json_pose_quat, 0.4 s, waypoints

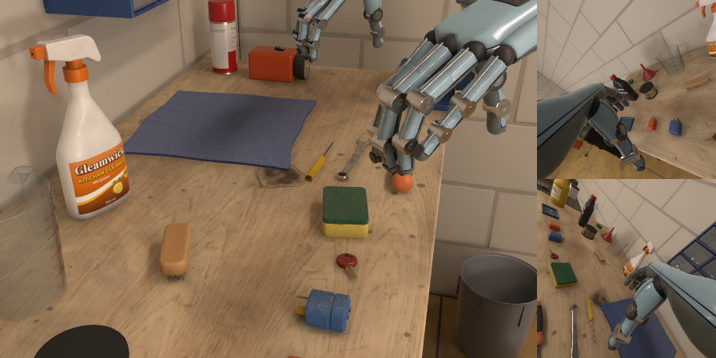R 400 -445 202, 0 0 -100, 100 0 0, 108, tips 16 23 126, 25 155 127, 7 155 127, -11 156 122, -28 156 103. L 582 -22 252, 0 0 -100, -100 0 0, 108, tips 16 -23 126, 25 -155 127, 6 -155 127, -11 -156 122, -28 -156 103. Camera 948 339 482, -40 -78 -49, -89 46 -2
{"right": {"position": [0.400, -0.445, 0.202], "rotation": [0.000, -0.707, -0.707, 0.000], "gripper": 0.108, "thumb": [0.016, 0.023, 0.126], "index": [0.025, 0.155, 0.127], "middle": [0.007, 0.155, 0.127], "ring": [-0.011, 0.156, 0.122], "little": [-0.028, 0.156, 0.103]}, "left": {"position": [0.582, -0.022, 0.252], "rotation": [0.000, 0.707, -0.707, 0.000], "gripper": 0.108, "thumb": [0.016, -0.023, 0.126], "index": [0.025, -0.155, 0.127], "middle": [0.006, -0.155, 0.127], "ring": [-0.011, -0.156, 0.122], "little": [-0.028, -0.156, 0.103]}}

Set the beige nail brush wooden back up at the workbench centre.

{"right": {"position": [0.411, -0.442, 0.183], "gripper": 0.095, "thumb": [0.016, 0.033, 0.128], "index": [0.025, 0.143, 0.127], "middle": [0.007, 0.143, 0.127], "ring": [-0.011, 0.144, 0.122], "little": [-0.028, 0.147, 0.106]}, "left": {"position": [0.582, -0.023, 0.252]}}
